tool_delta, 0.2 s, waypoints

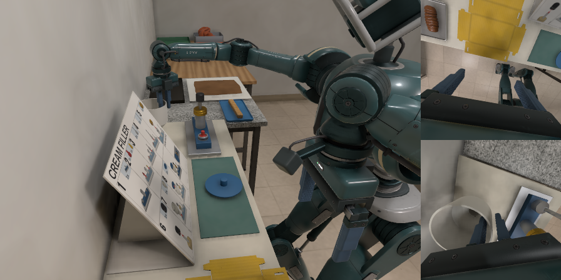R -176 440 1018, 0 100 1, 79 0 61, 20. L 172 331 320, 0 100 0, -12 -1 99, 110. Base. Camera 567, 0 50 86, 100 0 0

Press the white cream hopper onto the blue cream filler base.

R500500499500500500482 L500500500 B500500500
